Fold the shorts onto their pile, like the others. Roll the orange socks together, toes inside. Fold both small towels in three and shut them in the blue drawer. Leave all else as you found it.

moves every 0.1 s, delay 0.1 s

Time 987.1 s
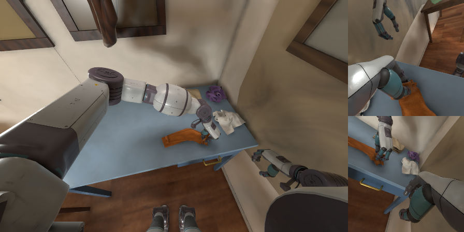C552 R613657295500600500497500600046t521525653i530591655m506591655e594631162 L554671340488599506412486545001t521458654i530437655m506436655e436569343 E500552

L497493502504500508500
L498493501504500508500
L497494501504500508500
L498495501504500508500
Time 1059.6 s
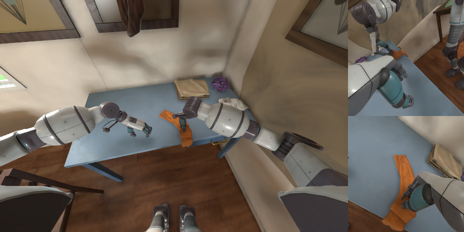C552 R518667359507595469480532593000t521549655i530567656m505561655e621610297 L447665345500600499400500496062t521483654i529401655m506401655e346585269 E500552

R502493490510500502500
R502493489511500502500
R503495489511500502500
R503497488512500503500
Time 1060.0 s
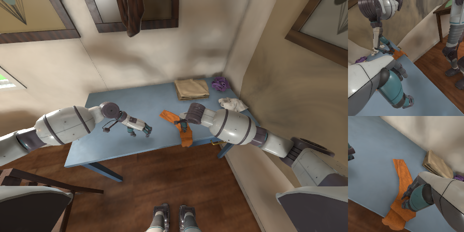C552 R518665356504599483480517596000t521549655i530567656m505561655e626610292 L447665345500600499400500496062t521483654i529401655m506401655e346585269 E500552

R503499488512500503500
R503501487512500502500
R502502487512499502500
R503502487511500503500
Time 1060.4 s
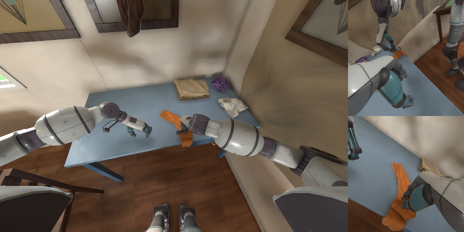C552 R519664352501600500479500598000t521549655i530567656m505562655e632611283 L447665345500600499400500496062t521483654i529401655m506401655e346585270 E500552

R503503488511500503500e512502478
R503503487512500502500e511502478
R503504487512500502500
R502504487512500503500
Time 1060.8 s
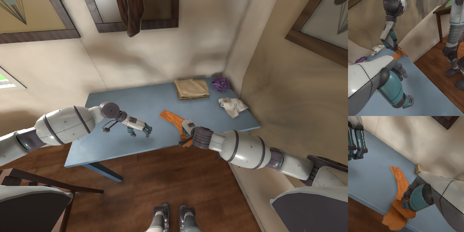C552 R520665347497599516479484596000t521549655i530567656m505562655e636612274 L447665345500600499400500496062t521483654i529401655m506401655e346585270 E500552

R503505488512500503500
R502505487512500503500
R503505488512500502500
R503506489512500502500
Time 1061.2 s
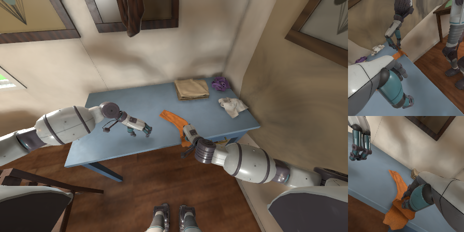C552 R521666343493595531480468593000t521549655i530567656m505562655e639615264 L447665345500600499400500496062t521483654i529401655m506401655e346585270 E500552

R503506490512500502500
R502506490512500503500e503504479
R502506490512500503500
R502508490512500502500
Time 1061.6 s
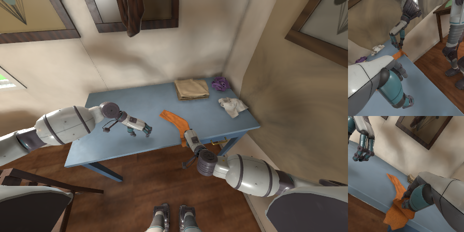C552 R522668340490588547481452586000t521549655i530567656m505562655e641617255 L447665345500600499400500496062t521483654i529401655m506401655e346585270 E500552

R502509490512500502500
R502510491512500502500
R502509492512500503500
R502511492511500503500
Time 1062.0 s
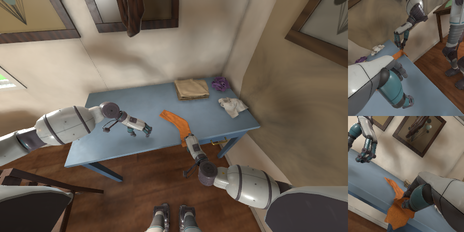C552 R523671337487579560483438577000t521550655i530567656m505562655e641619247 L447665345500600499400500496062t521483654i529401655m506401655e346585270 E500552

R502511492512500503500
R502511492512500502500e495507490
R502512492512500502500
R502513494512500502500
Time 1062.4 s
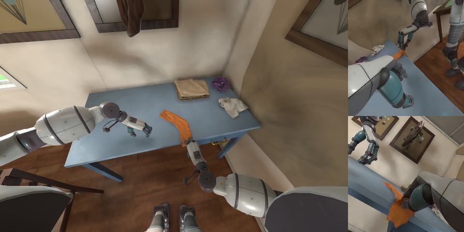C552 R523674334484567572485426566000t521550654i530567656m505562655e640622241 L447665345500600499400500496062t521483654i529401655m506401655e346585270 E500552

R502514494511500502500
R501513495510500502500
R501511496507500502500
R501508498505500501500
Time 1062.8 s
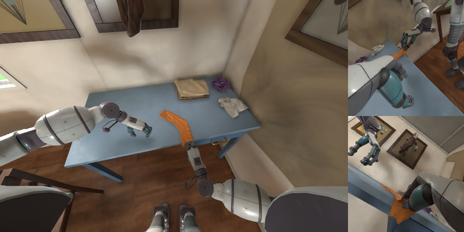C552 R523678332482556581488417554000t521550654i530567656m505562655e637625238 L447665345500600499400500496062t521483654i529401655m506401655e346585270 E500552

R501505499503501501500
hold
R500500500500500500500
R500500500
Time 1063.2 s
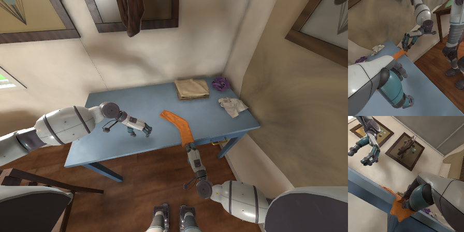C552 R524680331482552583489415551000t521550655i530567656m505562655e635627237 L447665345500600499400500496062t521483654i529401655m506401655e346585270 E500552

R500500500
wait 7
Lt501499500i500499500
Lt523488501i501487499m500493501
Lt555462490i503461492m500472502
